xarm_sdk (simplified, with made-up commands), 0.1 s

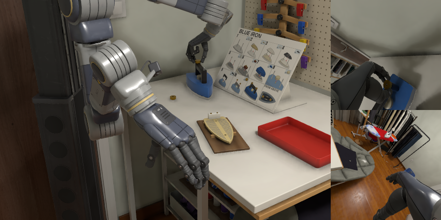R 302 -420 1040, 0 0 -100, 94 -34 0, 96, tips 15 -12 123, 21 106 124, 4 106 125, -13 107 122, -28 104 102. L 262 638 949, 0 0 -100, 99 -15 0, 23, tips 14 -26 124, 24 -62 126, 5 -64 126, -10 -43 56, -22 -41 51. Base. Camera 394 -1030 1441, -16 90 -41, 99 16 -4
right.set_servo_cartesian([301.9, -419.6, 1040.0, 179.9, -0.1, 70.1])
right.set_gripper_position(850)
right.move_thumb(14.9, -12.0, 123.1)
right.move_index(21.1, 105.6, 124.2)
right.move_middle(3.9, 106.3, 125.3)
right.move_ring(-12.5, 106.7, 121.6)
right.move_little(-28.2, 104.4, 102.2)
left.set_servo_cartesian([262.1, 638.4, 948.9, 180.0, 0.1, 81.3])
left.set_gripper_position(200)
left.move_thumb(13.6, -25.8, 124.4)
left.move_index(24.2, -62.4, 125.6)
left.move_middle(4.9, -64.3, 125.6)
left.move_ring(-10.0, -43.2, 55.7)
left.move_little(-21.8, -41.4, 51.1)
base.move(0.0, 0.0, 0.0)

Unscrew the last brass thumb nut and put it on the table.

right.set_servo_cartesian([302.0, -419.5, 1040.1, 179.8, -0.1, 70.1])
left.set_servo_cartesian([262.7, 638.0, 947.9, 180.0, 0.2, 65.8])
left.set_gripper_position(276)
left.move_thumb(14.6, -21.8, 124.3)
left.move_index(24.2, -69.4, 125.6)
left.move_middle(5.9, -70.3, 125.7)
left.move_ring(-10.0, -41.2, 59.7)
left.move_little(-21.8, -41.4, 54.1)
